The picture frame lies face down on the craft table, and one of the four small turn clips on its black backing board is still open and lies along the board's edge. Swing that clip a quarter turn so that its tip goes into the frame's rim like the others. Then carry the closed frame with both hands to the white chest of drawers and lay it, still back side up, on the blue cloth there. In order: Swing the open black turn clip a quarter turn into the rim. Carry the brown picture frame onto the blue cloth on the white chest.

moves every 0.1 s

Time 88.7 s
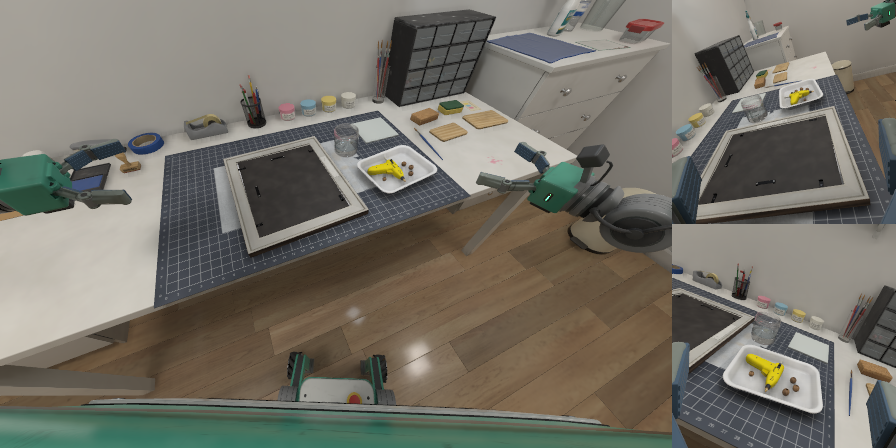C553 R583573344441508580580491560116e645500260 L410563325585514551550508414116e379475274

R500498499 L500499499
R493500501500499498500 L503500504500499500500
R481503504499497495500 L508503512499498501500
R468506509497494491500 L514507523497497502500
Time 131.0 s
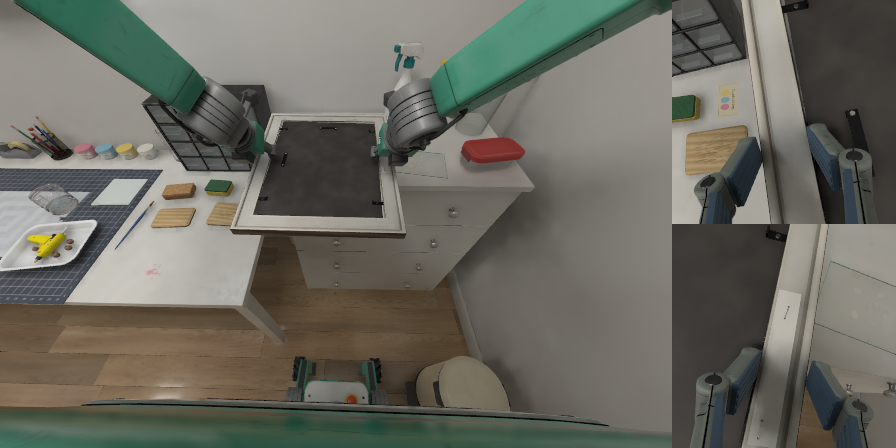C553 R530587366501579562600500497038e578485296 L452586369501579562600501497038e420475293

B501492500
B507497500
B521498500
B537496500
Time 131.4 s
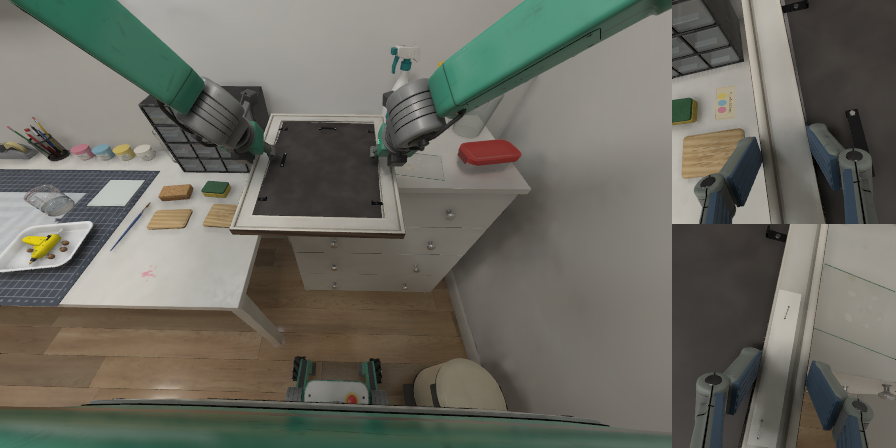C553 R531586367502578562600500497038e580485298 L452586369502578562600500497038e422475295

B547493500
B548492500
B542493500
B529496500
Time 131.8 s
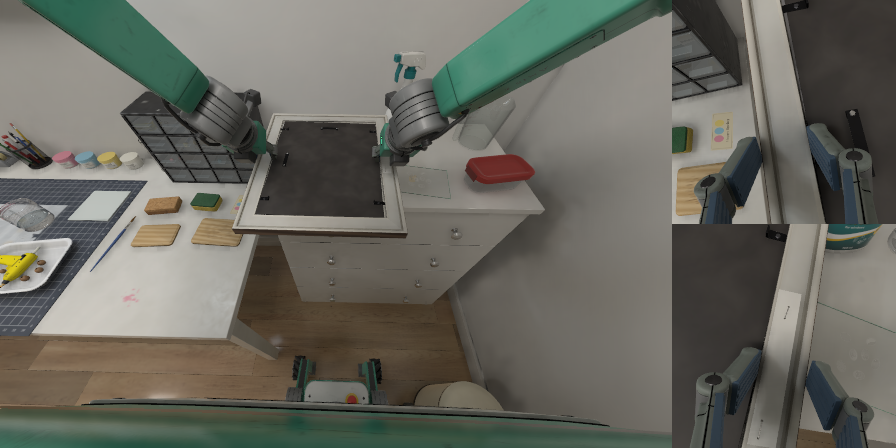C554 R532587366502579561600500497038e582485294 L454587369502579561600500497038e425475291

B513499500
hold
hold
hold
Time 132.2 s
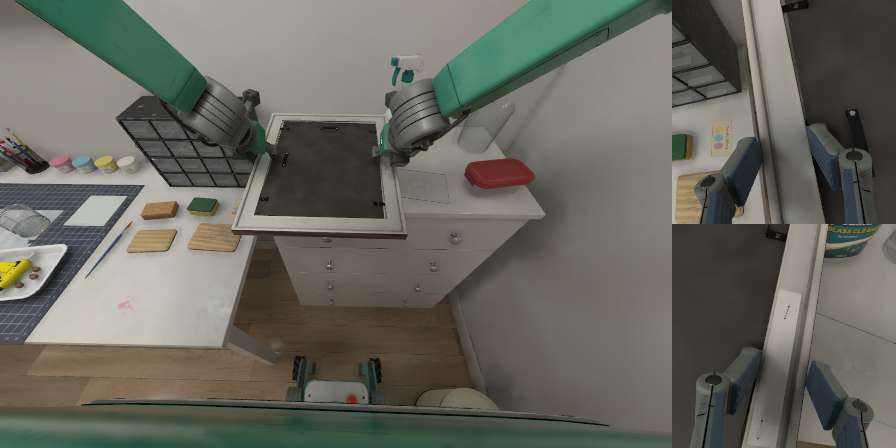C553 R532586366502578562600500497038e581485296 L453586368501578562600500497038e423475293

hold
hold
hold
hold
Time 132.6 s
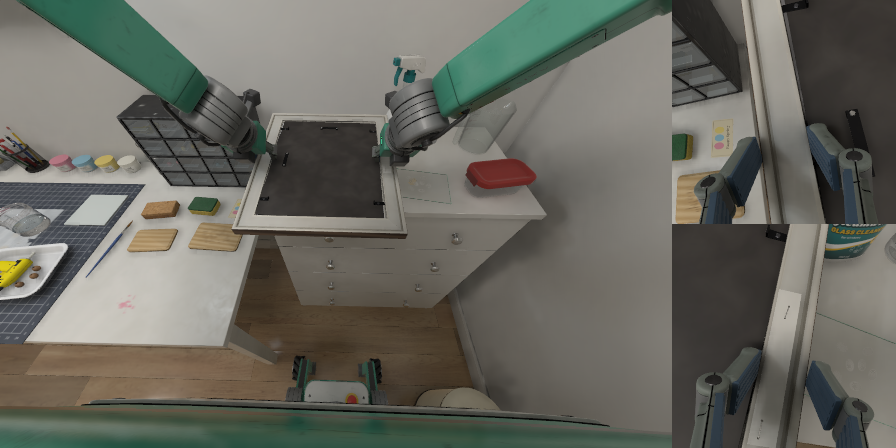C553 R532587366502579562600500497038e582485295 L454587369502579562600500497038e424475292

hold
hold
hold
R494497504 L494497503
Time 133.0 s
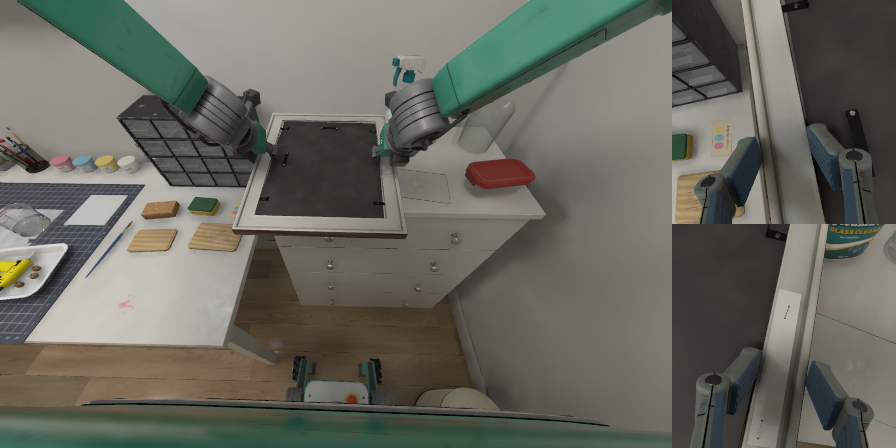C553 R532586366502579562600500497038e581485296 L453586369502579562600500497038e424475293

R489498511500499500500 L488497509
R486500522 L486499519500499501500
R488502531501498500500 L488502528
R492503536 L492504532501499500500
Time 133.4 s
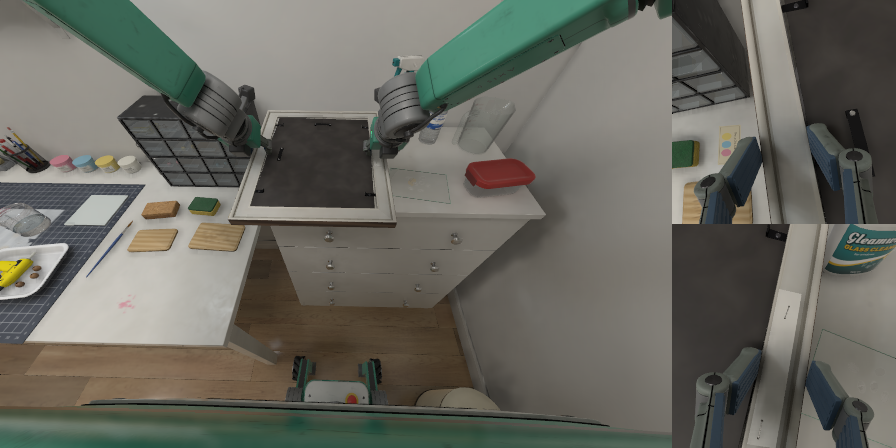C553 R527587374501579561600500498038e577490300 L449587376501579562600500498038e426478295

R495504535 L495505532501499501500
R498506534501499500500 L497507531501499501500e545523514
R499509533501499500500 L498509531501499501500
R501513531 L500513530e566539512
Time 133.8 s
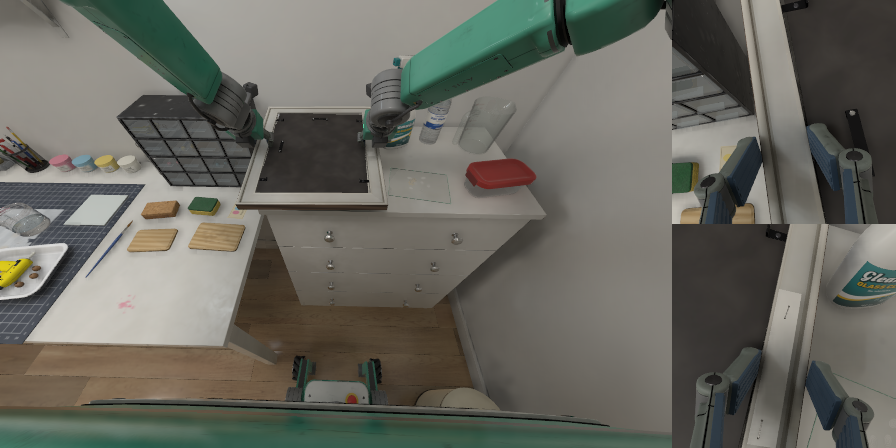C553 R525592392501579562600499500038e573501305 L446593392501579561600499500038e440486300

R502517529 L502515527e554543512
R502519521 L502518518501499502500e529539513
R501518513500499500500 L501518511
R499515505 L500516504
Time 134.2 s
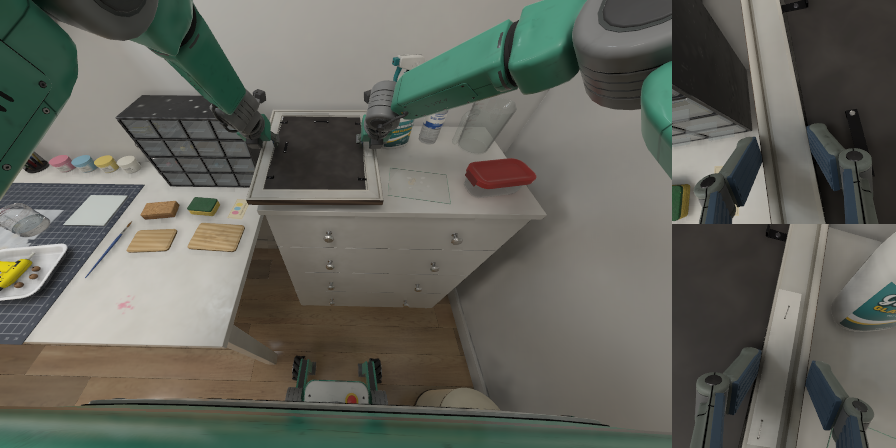C553 R525602402500579561600500501038e569514309 L447601402500579562600500500038e452500305

R498511500 L499513499
R499508497 L499509496
R498506496 L499507495
R499504496 L499505495
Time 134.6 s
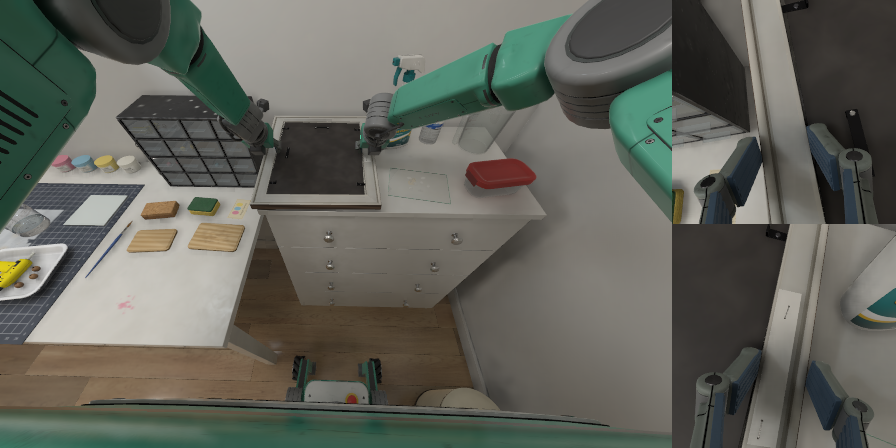C553 R525607403500579562600500500038e568519310 L447607403499579562600500500038e450504307

R499502496 L499504495
R499501496 L499502495
R499501496 L500502495
hold
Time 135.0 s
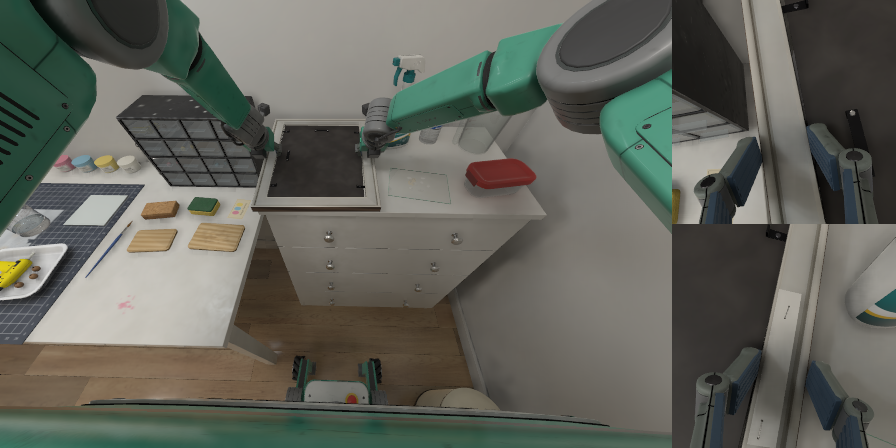C553 R525609403500579561600500501038e568521311 L447609403499579562600500501038e448506308

L500498496
hold
hold
R500498496 L500498496
R500500496 L500500496
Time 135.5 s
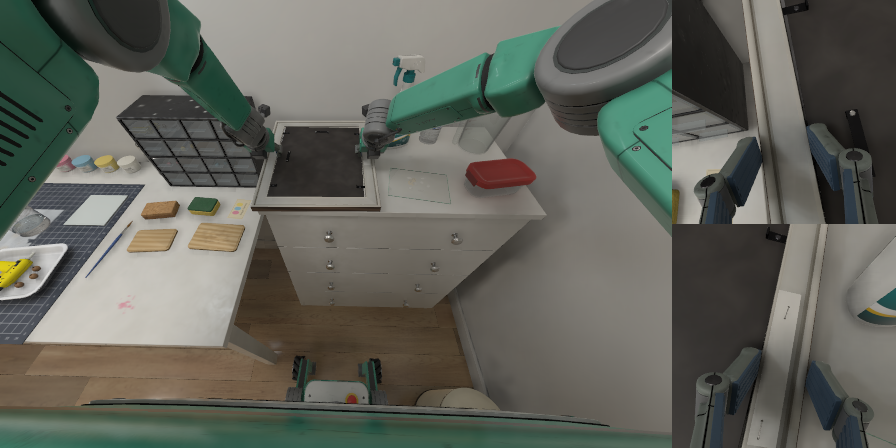C553 R525610403500579561600500500038e568521311 L447610403499579562600500500038e448506309

R500501497 L500501496
R500501497 L500501496
hold
hold
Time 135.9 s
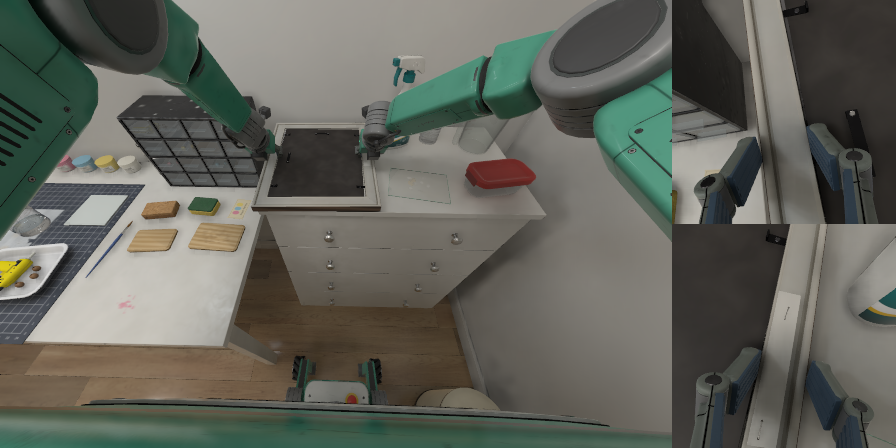C553 R525611404500579562600499501038e568522311 L447611404500578562600500501038e447507310

hold
R500499496 L500498496
R500499497500500501518 L500499496500500500518
hold
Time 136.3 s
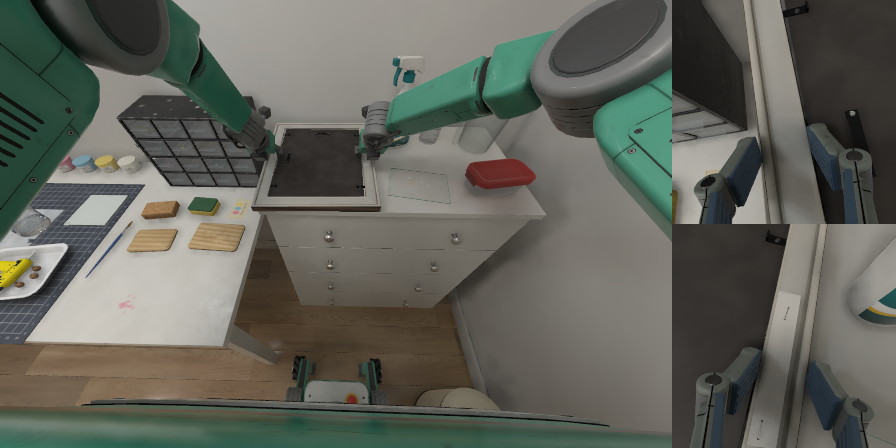C553 R525611404500579562600499501038e568522311 L447611404499578562600500501038e447507310

R500498497
hold
hold
L498499496
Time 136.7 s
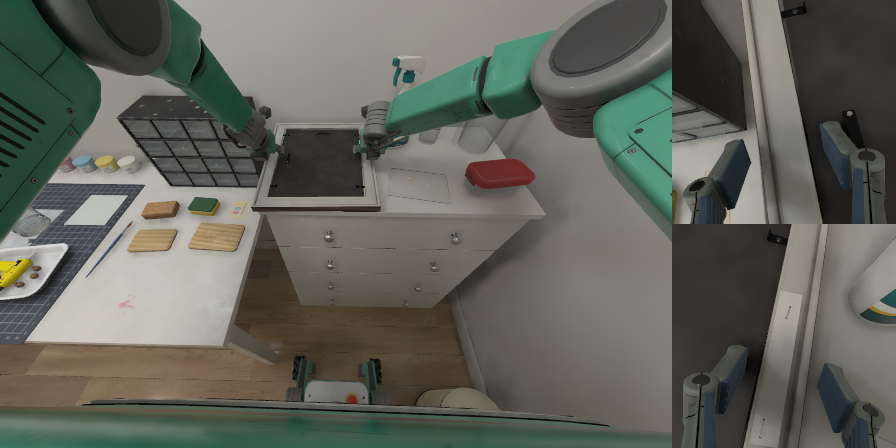C553 R525611404500579562600500501056e567522311 L447611404500579562600500500056e447507310

R501498498 L498498496
R501492497 L499492496
R501484496 L499485495
R501475492 L499476491
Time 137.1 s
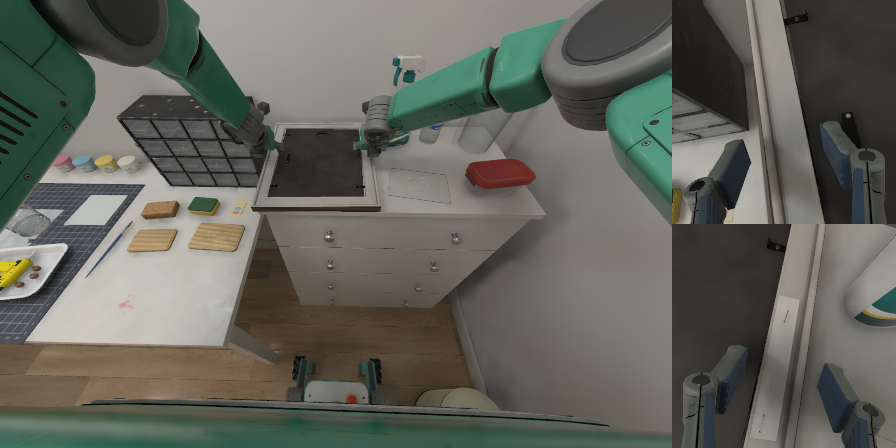C553 R525607403500579562600500501056e568519311 L447607403499579562600500501056e449505308

R501470487 L500470486
R500465479 L499466478
R500464471 L499466469
R500467464e506462486 L497468463
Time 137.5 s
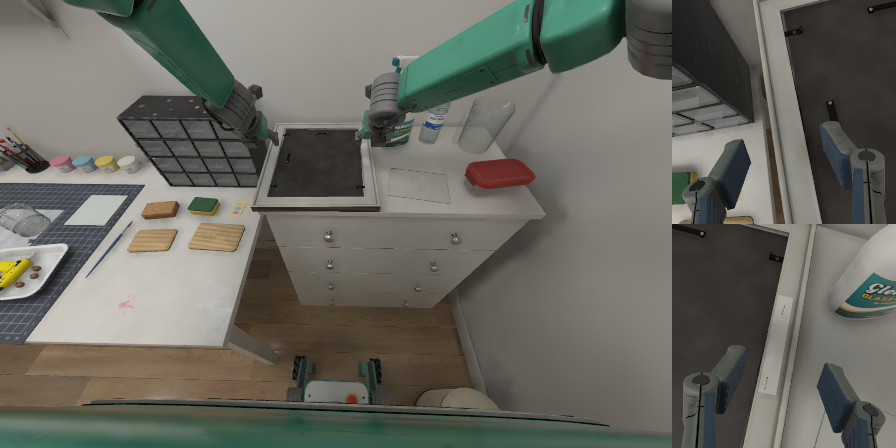C553 R525593394499579562600500501056e572505307 L447593394499578562600500500056e445490302

R499472461500500499500e505464484 L497473459
R499478463 L497480461
R500484467 L498486466
R501489475 L500490475
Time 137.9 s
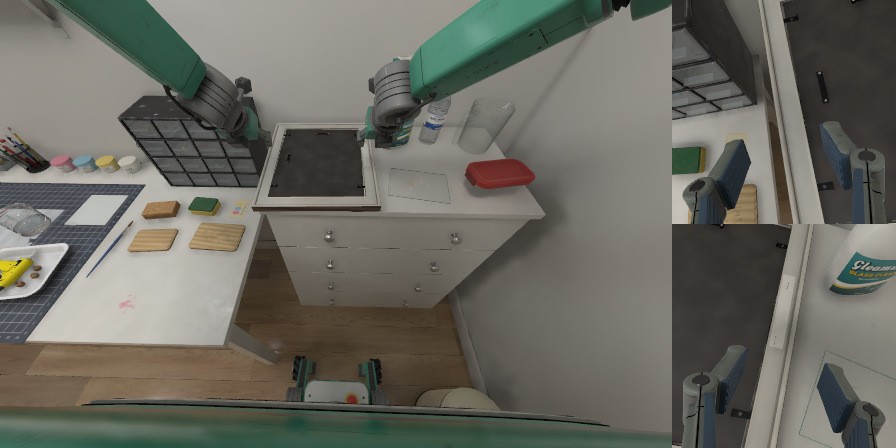C553 R525584379500578562600499501056e575491301 L447585380500578562600500500056e431477295

R501493482 L500493482
R501496490 L500496490
hold
L501499498
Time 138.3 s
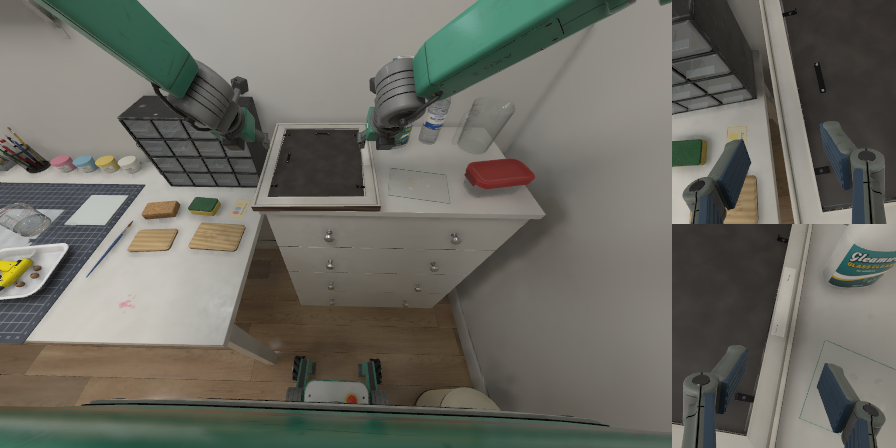C553 R525583376500579562600499501056e576488299 L446583376500578562600500501056e428474292

hold
hold
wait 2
L500499498
hold
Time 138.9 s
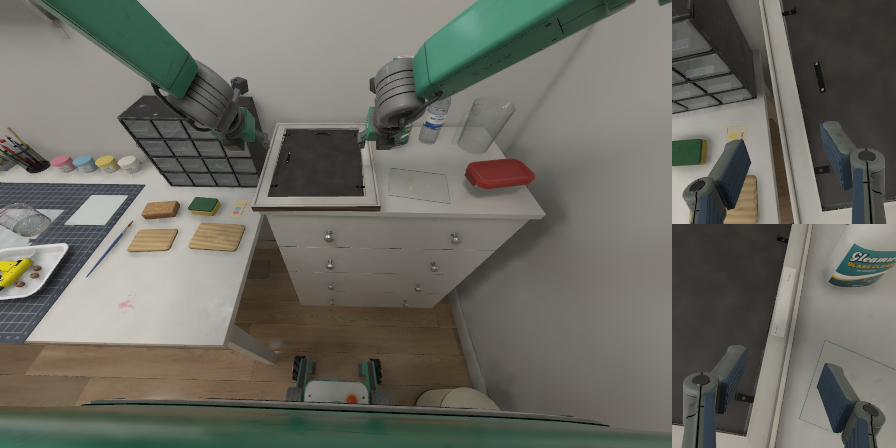C553 R525583376500579562600499501056e576488299 L446584376499579562600500501056e428474292

hold
hold
hold
hold
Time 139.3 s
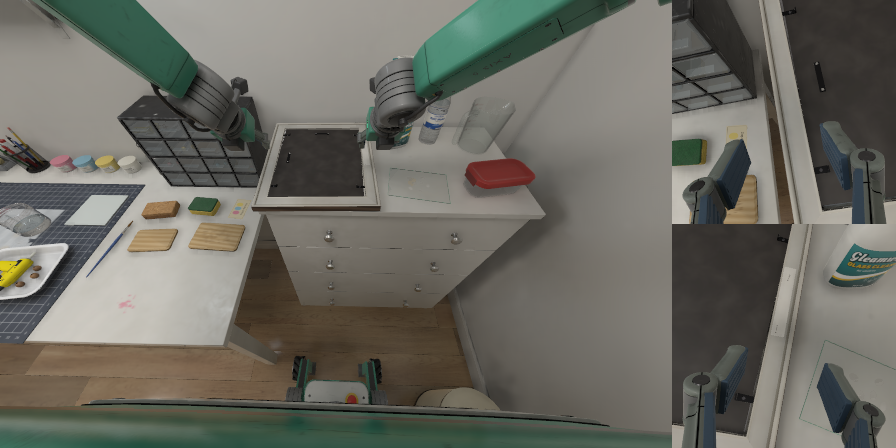C553 R525583376500579562600499501056e576488299 L446584376499579562600500501056e428474292

hold
hold
hold
hold
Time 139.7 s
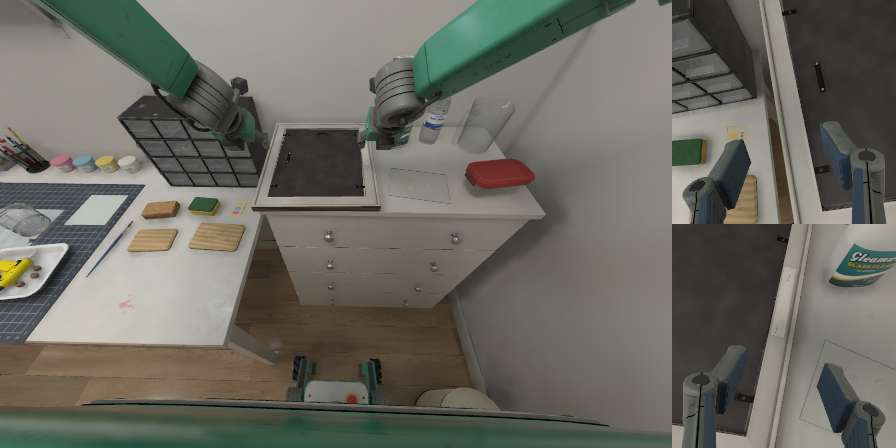C553 R525583376500579562600499501056e576488299 L446584376499579562600500501056e428474292

done
